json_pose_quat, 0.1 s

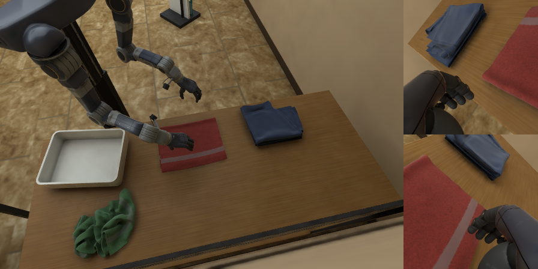R 468 -190 133, 0 0 -100, 82 57 0, 69, tips 15 4 124, 21 89 125, 4 89 125, -12 90 121, -27 91 108. L 413 105 137, 0 0 -100, -100 -8 0, 69, tips 15 -5 124, 21 -88 126, 4 -89 125, -12 -89 122, -27 -91 109. Base. Camera 731 -618 1079, -17 48 -86, 95 31 -1
{"right": {"position": [0.468, -0.190, 0.133], "rotation": [0.001, -0.463, -0.886, -0.001], "gripper": 0.069, "thumb": [0.015, 0.004, 0.124], "index": [0.021, 0.089, 0.125], "middle": [0.004, 0.089, 0.125], "ring": [-0.012, 0.090, 0.121], "little": [-0.027, 0.091, 0.108]}, "left": {"position": [0.413, 0.105, 0.137], "rotation": [0.001, -0.733, 0.680, 0.002], "gripper": 0.069, "thumb": [0.015, -0.005, 0.124], "index": [0.021, -0.088, 0.126], "middle": [0.004, -0.089, 0.125], "ring": [-0.012, -0.089, 0.122], "little": [-0.027, -0.091, 0.109]}, "base": [0.000, 0.000, 0.000]}

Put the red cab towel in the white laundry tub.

{"right": {"position": [0.487, -0.188, 0.119], "rotation": [0.001, -0.442, -0.897, 0.001], "thumb": [0.015, 0.005, 0.124], "middle": [0.004, 0.088, 0.125], "ring": [-0.012, 0.089, 0.121], "little": [-0.028, 0.092, 0.108]}, "left": {"position": [0.426, 0.073, 0.127], "rotation": [0.000, -0.742, 0.670, 0.000], "thumb": [0.015, -0.004, 0.124]}}
